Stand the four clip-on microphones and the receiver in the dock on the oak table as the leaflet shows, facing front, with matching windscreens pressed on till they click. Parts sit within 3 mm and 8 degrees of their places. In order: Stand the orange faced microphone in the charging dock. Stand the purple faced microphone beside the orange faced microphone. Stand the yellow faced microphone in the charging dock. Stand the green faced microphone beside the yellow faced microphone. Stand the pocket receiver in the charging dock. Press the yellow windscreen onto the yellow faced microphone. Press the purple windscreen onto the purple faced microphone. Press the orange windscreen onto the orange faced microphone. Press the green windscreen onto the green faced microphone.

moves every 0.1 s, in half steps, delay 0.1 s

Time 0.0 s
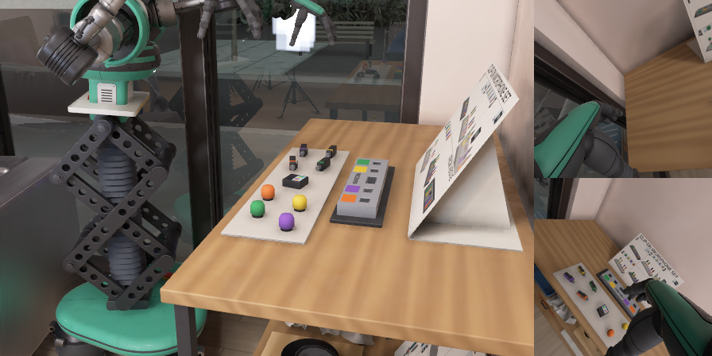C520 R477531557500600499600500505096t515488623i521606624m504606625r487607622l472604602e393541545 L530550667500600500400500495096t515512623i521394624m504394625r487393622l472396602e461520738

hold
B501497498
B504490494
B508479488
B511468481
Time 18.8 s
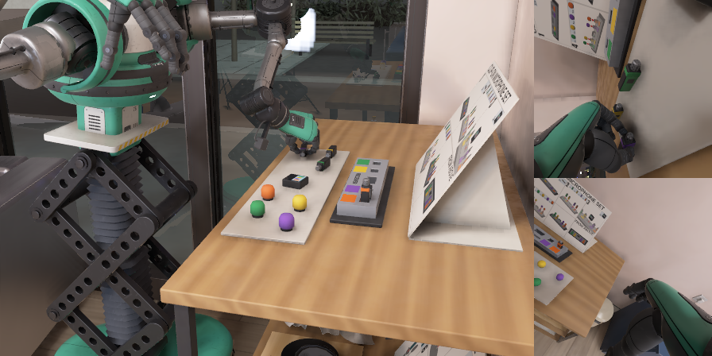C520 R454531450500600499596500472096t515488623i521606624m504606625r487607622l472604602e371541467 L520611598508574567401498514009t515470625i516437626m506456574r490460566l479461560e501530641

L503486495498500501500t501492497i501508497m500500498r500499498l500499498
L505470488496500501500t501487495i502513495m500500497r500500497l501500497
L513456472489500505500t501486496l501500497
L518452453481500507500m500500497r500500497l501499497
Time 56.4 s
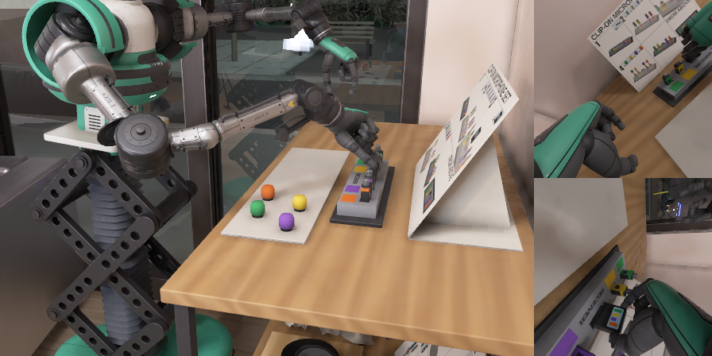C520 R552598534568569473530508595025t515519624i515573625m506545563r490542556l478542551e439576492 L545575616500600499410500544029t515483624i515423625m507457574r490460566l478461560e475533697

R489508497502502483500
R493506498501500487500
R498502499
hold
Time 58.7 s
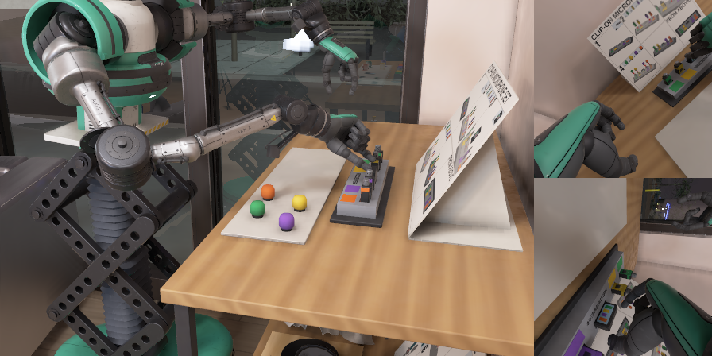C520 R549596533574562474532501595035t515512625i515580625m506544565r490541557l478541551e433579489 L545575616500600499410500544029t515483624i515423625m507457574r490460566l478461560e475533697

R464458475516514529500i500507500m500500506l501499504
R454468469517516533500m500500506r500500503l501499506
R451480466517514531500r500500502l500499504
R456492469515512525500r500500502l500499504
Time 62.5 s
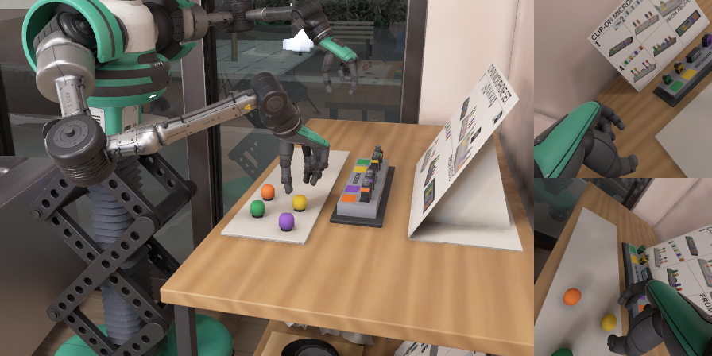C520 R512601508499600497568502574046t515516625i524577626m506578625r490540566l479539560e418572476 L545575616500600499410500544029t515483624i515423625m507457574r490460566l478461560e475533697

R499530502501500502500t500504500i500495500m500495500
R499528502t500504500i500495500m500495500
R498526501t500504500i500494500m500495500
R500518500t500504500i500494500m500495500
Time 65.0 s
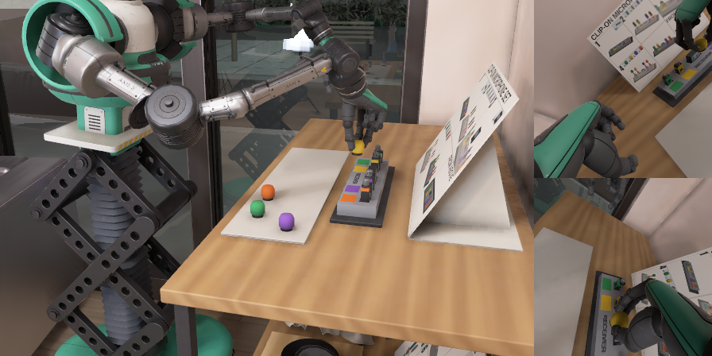C520 R549588541498600498567503575020t515529624i523562626m507565625r490542556l478542551e459560506 L545575616500600500410500544029t515483624i515423625m507457574r490460566l478461560e475533697

R542504540499500498500
R522504519
hold
hold
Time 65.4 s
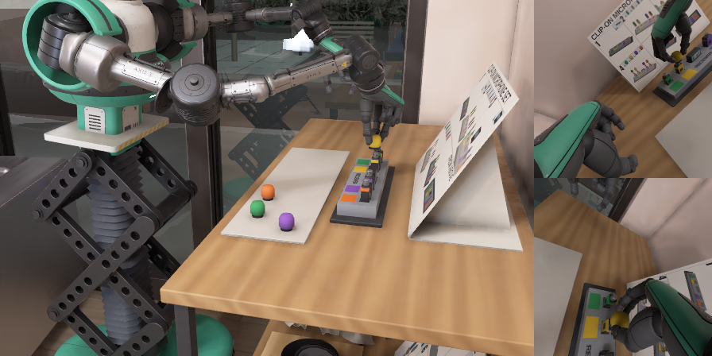C520 R556589548498600498566503575020t515529624i523562626m507565625r490543555l478542551e463556513 L545575616500600499410500544029t515483624i515423625m507457574r490460566l478461560e475533697

hold
R499504498
R501506498
R501506496
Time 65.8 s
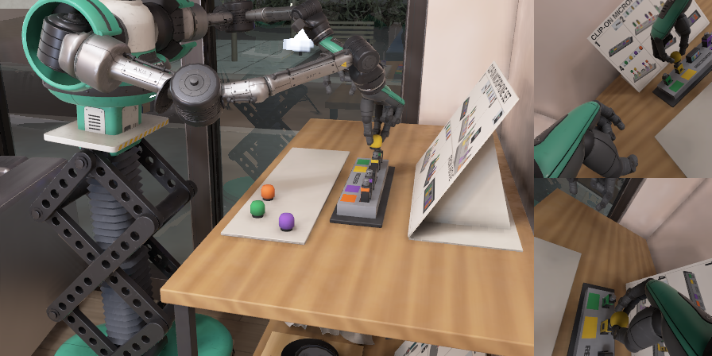C520 R556589548499600498567503575020t515529624i523562626m507565625r490543555l478542551e463557513 L545575616500600499410500544029t515483624i515423625m507457574r490460566l478461560e475533697

R501506498
R499510498
R500516500
R500520500
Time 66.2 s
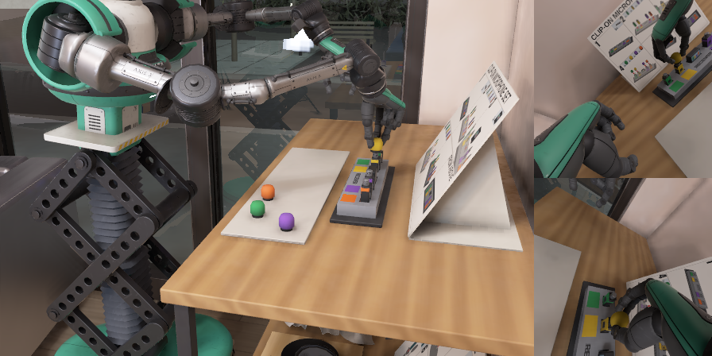C520 R557591547498600498567503575020t515529624i523562626m507565625r490543555l478542551e463557513 L545575616500600499410500544029t515483624i515423625m507457574r490460566l478461560e475533697

R500524500
R500526500
R498530501
R499530498
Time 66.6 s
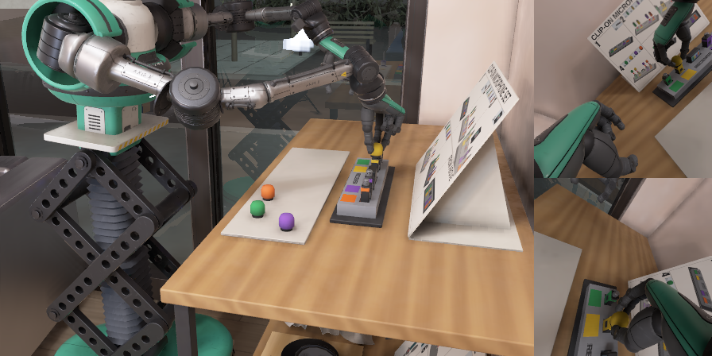C520 R557594548500600498566502575019t515529624i523561625m507564625r490543555l478542551e463558514 L544575616500600499410501544029t515483624i515423625m507457574r490460566l478461560e475533697

R501526498
R501516498
R499506498
R499496498
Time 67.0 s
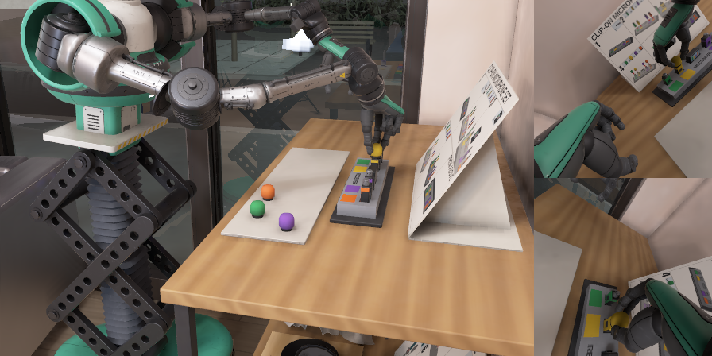C520 R557594548499600498566502575019t515528624i523561625m506564625r490543555l478542551e463558514 L544575616500600499410501544029t515483624i515423625m507457574r490460566l478461560e475533697

R499490498
R499490498
hold
hold
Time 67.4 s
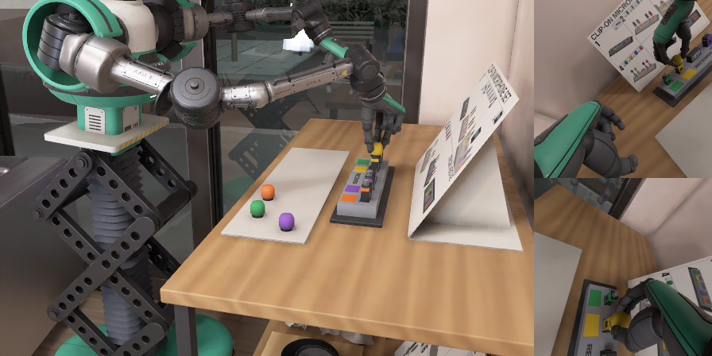C520 R557593547498600498566503575019t515528624i523561625m507564625r490543555l478542551e463558514 L545575616500600499410500544029t515483624i515423625m507457574r490460566l478461560e475533697

R500498500
R500498500
hold
hold
hold
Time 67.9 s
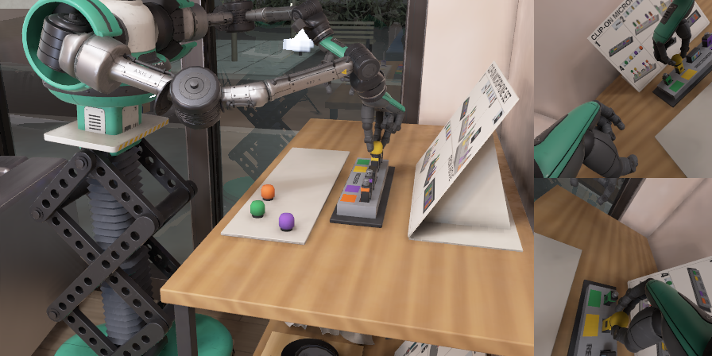C520 R557592547499600498567502575019t515528624i523561625m507564625r490543555l478542551e463558514 L545575616500600499410500544029t515483624i515423625m507457574r490460566l478461560e475533697

R500498500
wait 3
R498504499t502519494i499491497m499491497
R498508499t501500500i500499500m500499500
R500504500t500499500i500501500m500501500
R500496500t500499500i499502500m501502500
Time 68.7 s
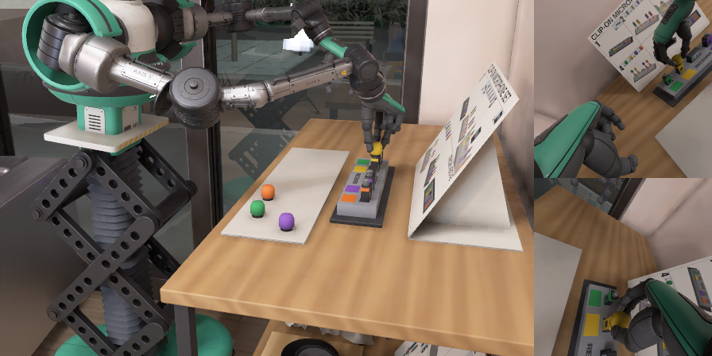C520 R557593547499600498566502575022t516526625i524562626m506565625r490543555l478542551e463558514 L545575616500600499410500544029t515483624i515423625m507457574r490460566l478461560e475533697

R500486500t500499500i499502500m500502500
R497478497t500498500i500503500m500502500
R488466487500506500500t500493499i500510499m500508499r500498504l500499503
R475460470500514500500t500489500i500514500m500513500e481506453
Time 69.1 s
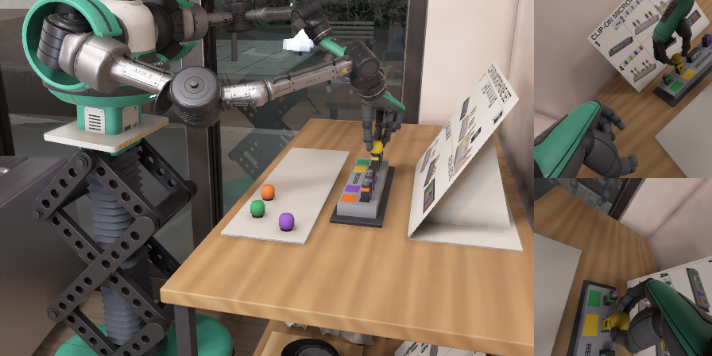C520 R556590547499600498567502574027t516525625i523565626m506568625r490543556l478542551e463558512 L545575616500600499410500544029t515483624i515423625m507457574r490460566l478461560e475533697

R457466443500526500500t500488500i500515500m500514500r500498507l501498506e459522426
R442478425500536500500m500508500r500500504l500499503
R433490417500540500500r500500503
R432494417500540500500r500500502l500500502
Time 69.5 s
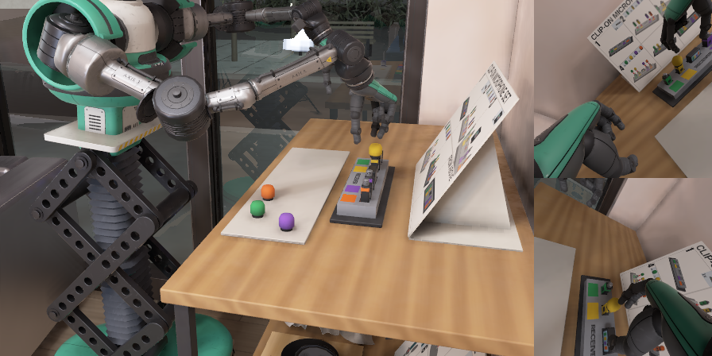C520 R547584536499600498580502560054t515512625i523581626m507582625r490541562l478540556e452563496 L545575616500600499410500544029t515483624i515423625m507457574r490460566l478461560e475533697

R432500417499542502500r500500502
R432504417499542502500r500500502
R432510417499542502500r500500502l501500502
R433512417500540500500
